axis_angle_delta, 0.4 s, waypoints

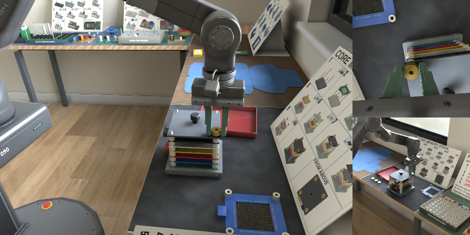R 712 45 879, 0 0 -100, -100 -9 0, 23. Base. Camera 789 -516 1241, -26 83 -50, 96 27 -4

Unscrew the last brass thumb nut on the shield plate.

position: 0.1 0.1 0.1; rotation: 0.01 0.00 1.00 55.6; gripper: 0.0
